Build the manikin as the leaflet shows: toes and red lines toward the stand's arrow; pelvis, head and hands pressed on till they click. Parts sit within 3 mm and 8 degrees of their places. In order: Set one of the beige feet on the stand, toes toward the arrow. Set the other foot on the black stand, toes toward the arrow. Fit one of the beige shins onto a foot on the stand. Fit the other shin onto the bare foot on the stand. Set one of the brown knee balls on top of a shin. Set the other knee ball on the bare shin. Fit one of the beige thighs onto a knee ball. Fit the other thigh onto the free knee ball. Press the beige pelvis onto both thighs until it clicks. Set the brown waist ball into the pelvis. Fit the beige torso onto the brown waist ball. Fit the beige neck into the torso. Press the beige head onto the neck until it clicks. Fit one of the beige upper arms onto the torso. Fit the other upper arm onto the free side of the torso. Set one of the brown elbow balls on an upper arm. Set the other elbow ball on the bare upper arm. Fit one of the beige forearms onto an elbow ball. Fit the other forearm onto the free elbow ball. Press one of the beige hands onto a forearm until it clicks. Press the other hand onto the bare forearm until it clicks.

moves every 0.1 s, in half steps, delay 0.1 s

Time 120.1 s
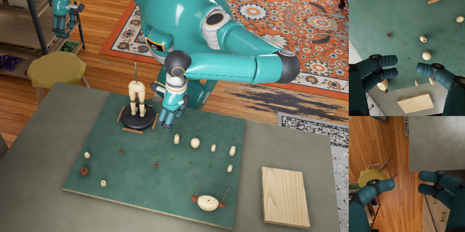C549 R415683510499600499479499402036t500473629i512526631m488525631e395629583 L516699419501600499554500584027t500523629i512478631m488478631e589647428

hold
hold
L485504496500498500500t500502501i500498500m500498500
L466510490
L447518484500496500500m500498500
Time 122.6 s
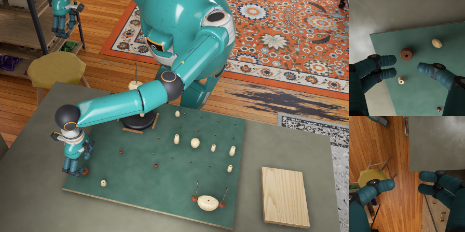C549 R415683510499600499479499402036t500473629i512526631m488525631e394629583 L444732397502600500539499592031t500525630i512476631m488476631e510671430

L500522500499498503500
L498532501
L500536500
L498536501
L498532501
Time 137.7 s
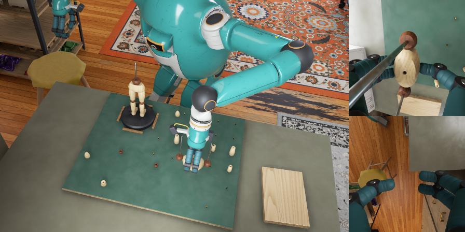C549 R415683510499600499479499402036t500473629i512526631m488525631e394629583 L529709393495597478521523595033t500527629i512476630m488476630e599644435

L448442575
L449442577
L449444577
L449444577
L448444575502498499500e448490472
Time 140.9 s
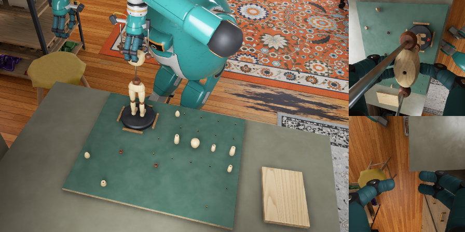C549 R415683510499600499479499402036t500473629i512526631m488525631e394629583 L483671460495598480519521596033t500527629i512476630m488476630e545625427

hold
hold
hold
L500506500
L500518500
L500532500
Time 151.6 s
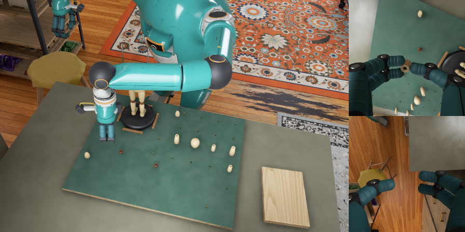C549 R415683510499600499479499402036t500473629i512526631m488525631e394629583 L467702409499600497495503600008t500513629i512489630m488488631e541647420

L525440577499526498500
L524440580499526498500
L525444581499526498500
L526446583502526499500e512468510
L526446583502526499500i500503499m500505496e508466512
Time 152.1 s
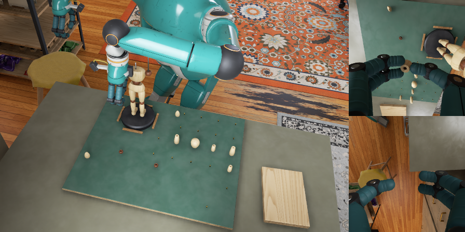C549 R415683510499600499479499402036t500473629i512526631m488525631e394629583 L475684433498600496523504597008t500513629i512489630m488488631e548637422

L526448583499528498500e504468512
L527454585499526498500
L525462581499524498500
L523472573499522498500
L517486556499520498500
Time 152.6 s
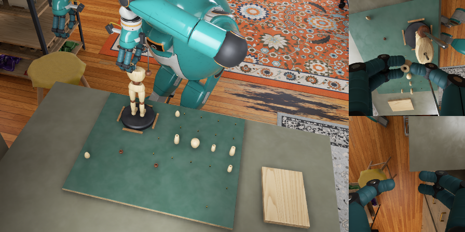C549 R415683510499600499479499402036t500473629i512526631m488525631e394629583 L482672455498600494546506589007t500513629i512489630m488488630e548630425

L511502537500516500500
L506512517502510499500
hold
hold
L498500501
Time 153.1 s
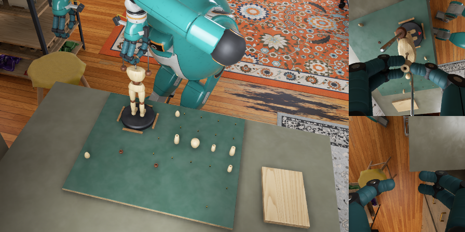C549 R415683510499600499479499402036t500473629i512526631m488525631e394629583 L484673460498600495553506585007t500513629i512489630m488488630e547630425

hold
L500500500
hold
L498504501498500501500
L495506503496500502500
L495508503496500502500
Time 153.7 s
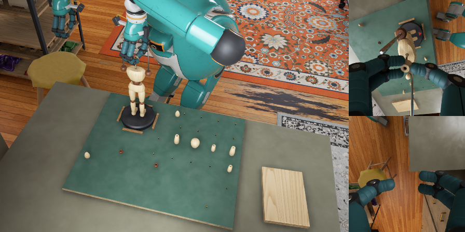C549 R415683510499600499479499402036t500473629i512526631m488525631e394629583 L483673461497600494553507584007t500513629i512489630m488488630e546630425

L498510501
L500510500498500501500
L500508500
L500506500
L500506500
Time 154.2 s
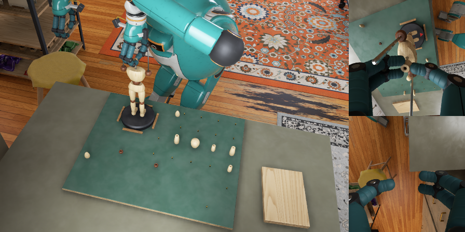C549 R415683510499600499479499402036t500473629i512526631m488525631e394629583 L483676461497600492553509584007t500513629i512489630m488488630e546631425

L499508498
L500512500
L500500500
L500492500
hold
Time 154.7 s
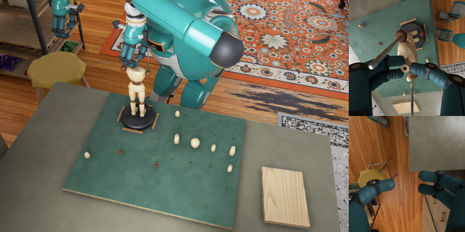C549 R415683510499600499479499402036t500473629i512526631m488525631e394629583 L483676461496600492553508584008t500513629i512489630m488488630e546631425

hold
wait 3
L501504502494500505500
L501510502489500510500
L501510502491500509500
L501512502
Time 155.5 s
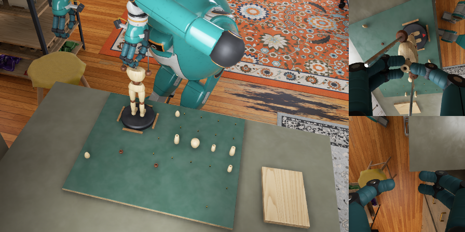C549 R415683510499600499479499402036t500473629i512526631m488525631e394629583 L483677461492599487553515584008t500513629i512489630m488488630e547631425

L501512502
L501512502
L501512502
L501512502
L501512502
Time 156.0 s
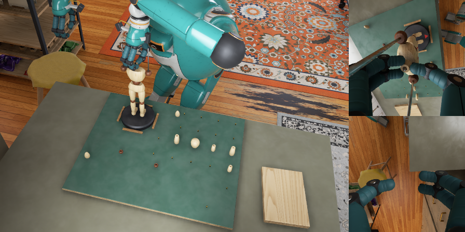C549 R415683510499600499479499402036t500473629i512526631m488525631e394629583 L483680461491599486552516584008t500513629i512489630m488488630e547632424

L501510502
hold
hold
hold
Lt500499499i500502499m500503499
L500498500t500499500i500501500m500501500
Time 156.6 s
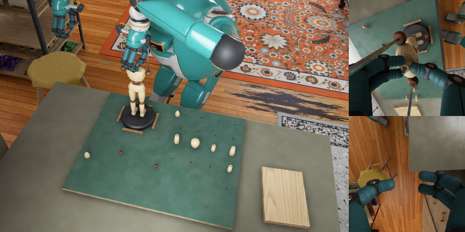C549 R415683510499600499479499402036t500473629i512526631m488525631e394629583 L483682461491599486552516584008t500513629i512489630m488488630e547633424

L500492500t500501500i500499500m500499500
L501482502t500503500i500497500m500497500
L500466500t500504500i500496500m500496500
L500450500t500507500i500491500m500493500
L500438500t500510501i500488500m500490500e500472513
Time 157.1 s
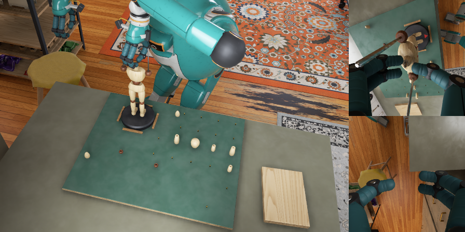C549 R415683510499600499479499402036t500473629i512526631m488525631e394629583 L483675461491599486552516584017t500518629i512484631m488483630e547630425

L498430501e497466517
L500416500
L504410496t500502500e503460521
L530434480503504496500e537470515
L558472464504506496500e566496503
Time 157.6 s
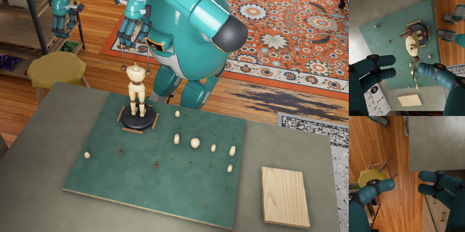C549 R415683510499600499479499402036t500473629i512526631m488525631e395629583 L485654459492599488554515583034t500526630i512475631m488475630e550621430

L574516455504506496500
L575548454503506496500
L573564457503504496500
L569568459503504496500
L567572460504506496500
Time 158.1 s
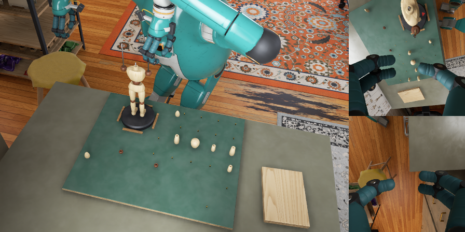C549 R415683510499600499479499402036t500473629i512526631m488525631e394629583 L506666447494599491558510581034t500526630i512475631m488475630e575632428

L566574463504506496500
L563576464504504498500
L560580464504504498500
L558580464503506496500
L555582466504506496500
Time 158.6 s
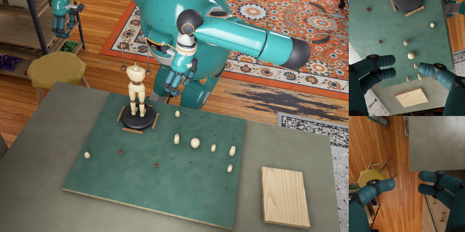C549 R415683510499600499479499402036t500473629i512526631m488525631e394629583 L523688437497600496563505578034t500526630i512475631m488475630e599640436

L550584471503506496500
L547588472503506496500
L541594475503506496500
L534596479503504496500
L522590487502504499500
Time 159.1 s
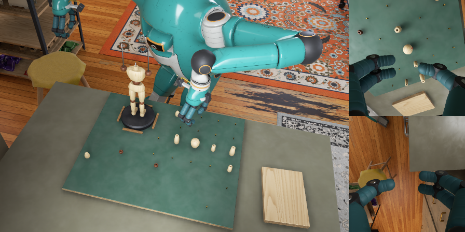C549 R415683510499600499479499402036t500473629i512526631m488525631e394629583 L536713430500600500567500574034t500526630i512475631m488475630e607641444

L512580492502502499500
L504564498502502499500
L500546500
L500524500
hold
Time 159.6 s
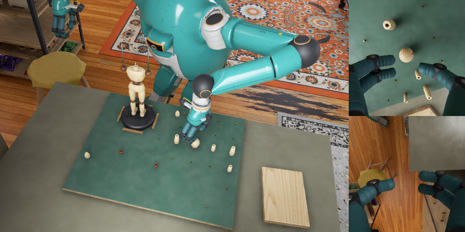C549 R415683510499600499479499402036t500473629i512526631m488525631e394629583 L537728429501600501568499573034t500526630i512475631m488475630e605643441

hold
L502510499
L501522497
L501530497
L502534499
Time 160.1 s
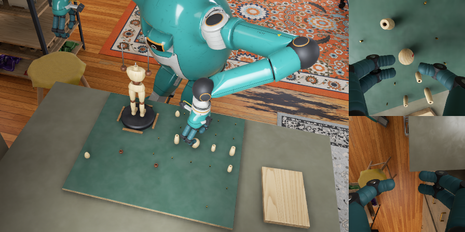C549 R415683510499600499479499402036t500473629i512526631m488525631e394629583 L538732429501600501568499573034t500526630i512475631m488475630e604643440

L502534499
L500530500
L498524501498498501500
L500518500
hold
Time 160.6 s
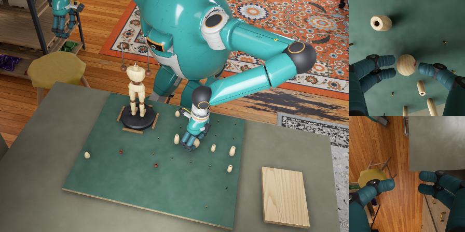C549 R415683510499600499479499402036t500473629i512526631m488525631e394629583 L538740429501600500568499574034t500526630i512475631m488475630e602645437

L500502500
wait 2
Lt500493500i500505500m500505500
hold
Li500505500m500505500
Lt500500499i500505500m500505500
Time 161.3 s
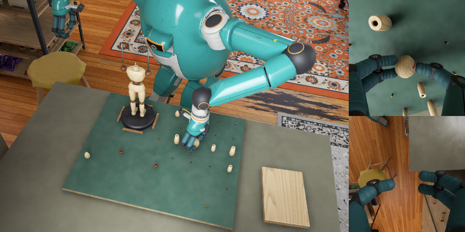C549 R415683510499600499479499402036t500473629i512526631m488525631e394629583 L538740429501600500567499574024t500521630i512479631m488479631e602645437

Li500501499m500501499
Lt500496497i500504498m500503498
Lt500491495i500506497m500505497
Lm500506497
Lt500491496i500508497m500508497
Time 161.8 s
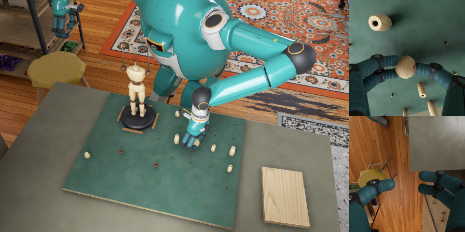C549 R415683510499600499479499402036t500473629i512526631m488525631e394629583 L538740429501600500567499574022t500520628i512480630m488481630e602645437

hold
hold
L500494500m500508497
L500486500
L500472500
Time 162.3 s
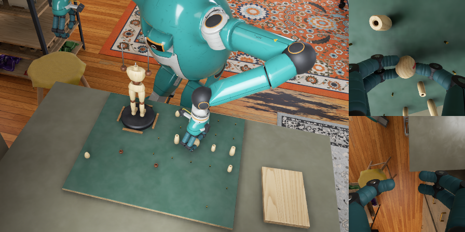C549 R415683510499600499479499402036t500473629i512526631m488525631e394629583 L538739429501600500567499574022t500520629i512481630m488481630e602645438

L500462500
L500462500
L500468500
L500482500
hold
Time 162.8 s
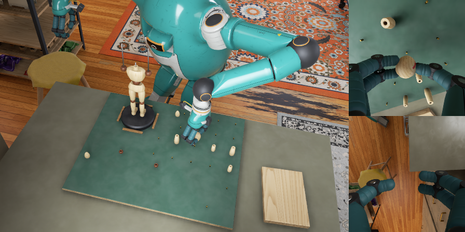C549 R415683510499600499479499402036t500473629i512526631m488525631e394629583 L538730429501600500567500574022t500520629i512481630m488481630e605643441

hold
L498484501
L496464502
L491446504499502498500
L482432509497502499500
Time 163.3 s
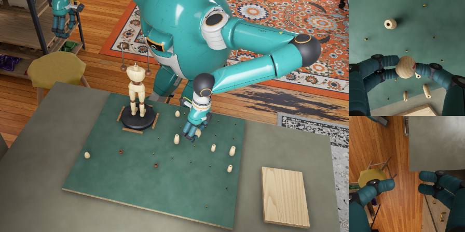C549 R415683510499600499479499402036t500473629i512526631m488525631e394629583 L537723429501600500568499573022t500520629i512481630m488481630e606642442

L472418516
L466410521
L461412524497500499500
L458412523
L454412525
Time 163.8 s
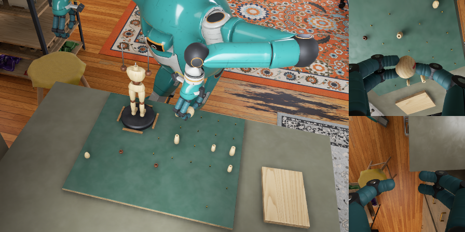C549 R415683510499600499479499402036t500473629i512526631m488525631e394629583 L527699435501600497568502573022t500520629i512481630m488481630e601641438

L453416528500500500500
L452418528498502501500e437490462
L449416528e429482464
L449418528497500499500e421478467
L448420530t500492497i500509496
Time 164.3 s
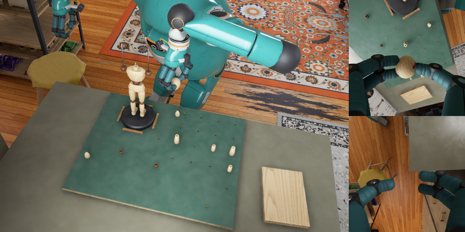C549 R415683510499600499479499402036t500473629i512526631m488525631e394629583 L513675442501600495569503573022t500520629i512481630m488481630e582638428

L446420531498500501500
L444420532
L444422535498500501500e420446506
L440426536497502499500e428430522
L435436539496502500500e430430530
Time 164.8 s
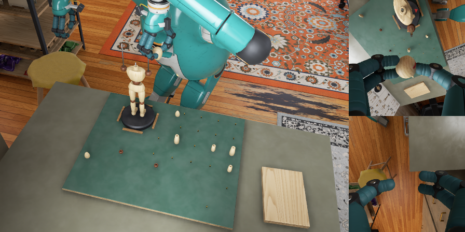C549 R415683510499600499479499402036t500473629i512526631m488525631e394629582 L498654451500600493569505572022t500520629i512481630m488481630e560625428

L431452541e430442530
L441504534496500502500e445474516
L454556525e462504499
L475578512498500501500e483520488
L491576504e499524485
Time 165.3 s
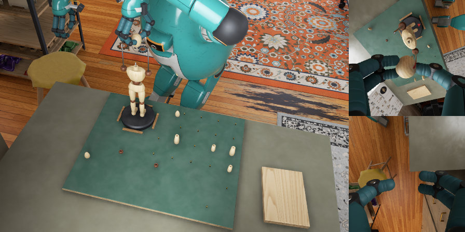C549 R415683510499600499479499402036t500473629i512526631m488525631e394629583 L484658460501600490569507572022t500520629i512481630m488481630e546619431

L499562503e503520487
L501546502500502500500
L502524499
L502508499
L500500500
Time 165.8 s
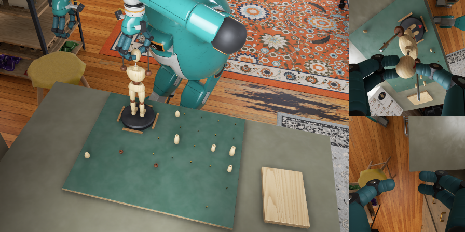C549 R415683510499600499479499402036t500473629i512526631m488525631e394629583 L484669460500599490570507571022t500520629i512481630m488481630e547623428

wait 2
L498502501
L496506504499498503500
L496510504
L496510502
L498508501
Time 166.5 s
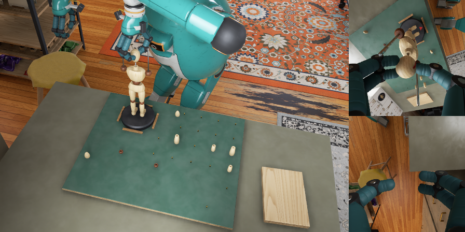C549 R415683510499600499479499402036t500473629i512526631m488525631e394629583 L483670461499599489569508572022t500520629i512481630m488481630e546624428

L500508500
L500508500
L500508500
L500508500
L500510500
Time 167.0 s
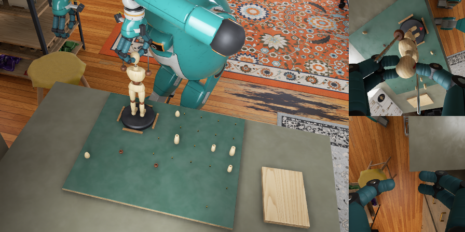C549 R415683510499600499479499402036t500473629i512526631m488525631e395629583 L483672461499599489569508572022t500520629i512481630m488481630e546624428

L500512500
L500498500t500492498m500509496
hold
hold
hold
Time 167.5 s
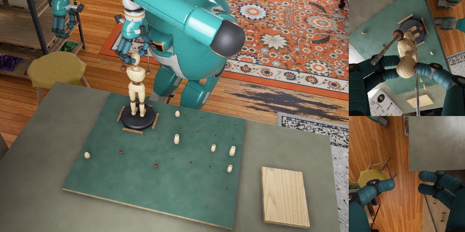C549 R415683510499600499479499402036t500473629i512526631m488525631e394629583 L483673461499599490569508572022t500521630i512482630m488482630e546625428

hold
hold
L499500498t500487494i500510494m500510495
L499506498t500483491i500513492m500513493
L500512500
L500516500t500483491i500515492m500515492
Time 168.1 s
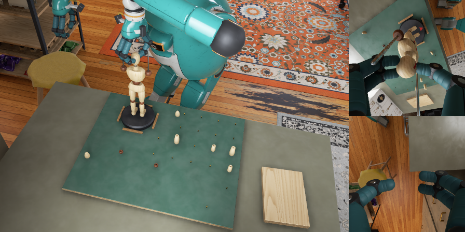C549 R415683510499600499479499402036t500473629i512526631m488525631e394629583 L483673461499599489569508572021t500520629i512482630m488482630e546625427

L500514500t500483492
L500514500
L500516500
hold
L500516500
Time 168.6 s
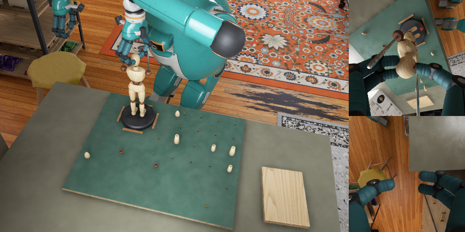C549 R415683510499600499479499402036t500473629i512526631m488525631e394629583 L483674461499599489569509572021t500520629i512481630m488482630e546625427

hold
L500510500
hold
hold
L500502500
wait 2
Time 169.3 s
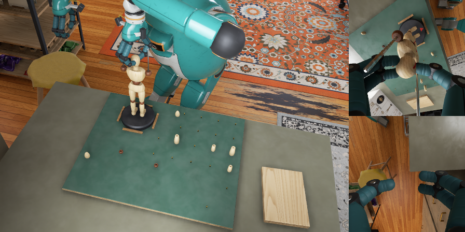C549 R415683510499600499479499402036t500473629i512526631m488525631e394629583 L483675461499599490569508572021t500520629i512482630m488482630e546626427

hold
L500502500
L500500500
L500498500
L500496500
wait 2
L500500500t500491496i500508496m500508496
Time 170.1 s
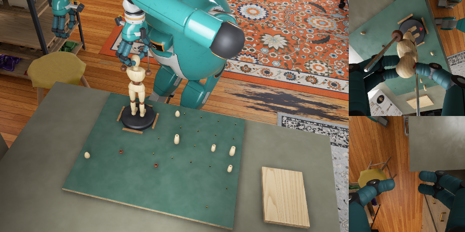C549 R415683510499600499479499402036t500473629i512526631m488525631e394629583 L483675461499599489569508572021t500520630i512481631m488481631e546626427

Lt500500499i500501500m500501500
L497498499t500502500i500499500m500499500
L497496499t500503500i500497500m500497500
L500496500t500503500i500496500m500496500
L500494500t500503500i500496500m500496500
L500486500
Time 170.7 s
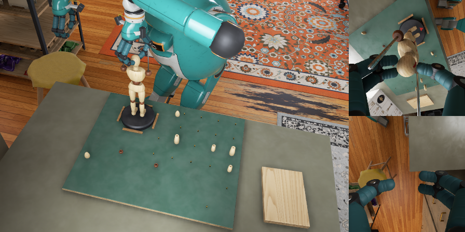C549 R415683510499600499479499402036t500473629i512526631m488525631e394629583 L483674461499599489569508572029t500524630i512477631m488478631e546625427

L500474500t500501500
L500456500
L500440500
L500434500
L503436501500498500500e501474515
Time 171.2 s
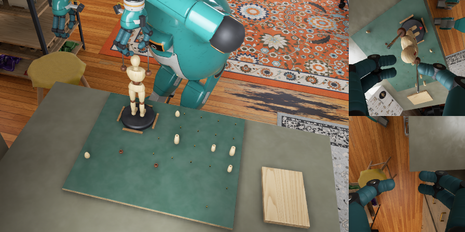C549 R415683510499600499479499402036t500473629i512526631m488525631e394629583 L483661460499599490569508572032t500525630i512476631m488476631e545621430

L515442495500486500500e514474515
L530452485501472502500
L550484475504466503500
L565516470504466503500
L573538468504466503500
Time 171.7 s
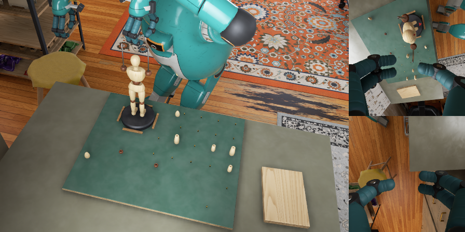C549 R415683510499600499479499402036t500473629i512526631m488525631e394629583 L493653456499600491550508586032t500525630i512476631m488476631e557620430

L575548467501466502500
L574556465503466501500e597536501
L573558466504466503500
L573560468504464503500
L572560469503466501500
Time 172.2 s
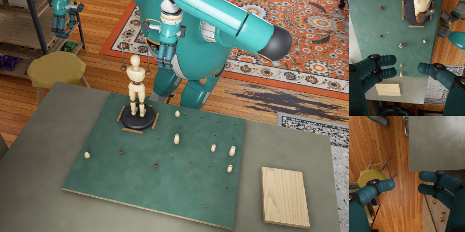C549 R415683510499600499479499402036t500473629i512526631m488525631e394629583 L514668447499600494518506598032t500525630i512476631m488476631e583631431

L571562467503466501500
L569562468503466501500
L569564468503466501500
L569564468503466501500
L569566468502466499500
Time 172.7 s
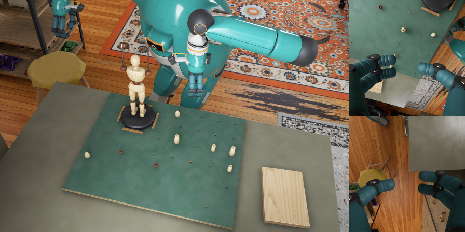C549 R415683510499600499479499402036t500473629i512526631m488525631e394629583 L533686438500600497486503599032t500525630i512476631m488476631e606642442

L569566468500466500500e562530558
L567566469501466502500e557528561
L567566469501468502500e548520561
L567568469502468499500e539512556
L565568470502468499500e528508548
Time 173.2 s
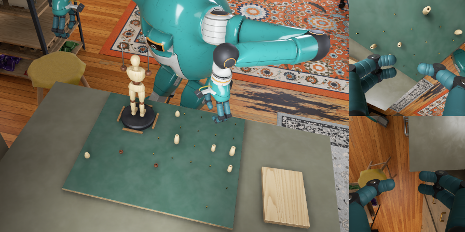C549 R415683510499600499479499402036t500473629i512526631m488525631e394629583 L552705429500600499455501589032t500525630i512476631m488476631e621648458

L565570470502466499500e526508543
L560568473500468500500
L553566476500472500500
L542560481500476500500
L525544488500480500500
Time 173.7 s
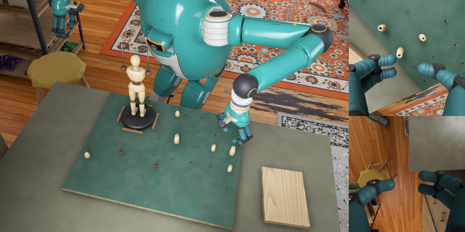C549 R415683510499600499479499402036t500473629i512526631m488525631e394629583 L567722423501600500433500574032t500525630i512476631m488476631e625648466

L513530494500486500500
L505516497
hold
hold
L500512500500498500500t500495500i500505500m500505500
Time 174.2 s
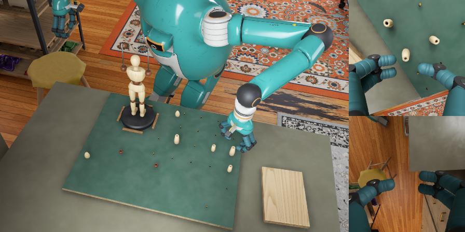C549 R415683510499600499479499402036t500473629i512526631m488525631e394629583 L570728421501600501427500569032t500525630i512476631m488476631e625648466

L503526501t500496499i500503499m500503499e500508496
L503538501t500492496i500506497m500506497
L503546501t500500499i500502499m500502499
L501548502t500496498i500505498m500505498
L501542502500498500500t500501502i500500501m500500501
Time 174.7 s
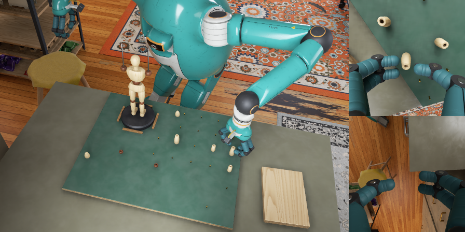C549 R415683510499600499479499402036t500473629i512526631m488525631e394629583 L570738422501600501427500568020t500520628i512482629m488482629e623648462

L500530500t500499500i500502500m500502500
L500522500t500495498i500505499m500505499
L500512500t500501501i500499501m500499501
Lt500502502
hold
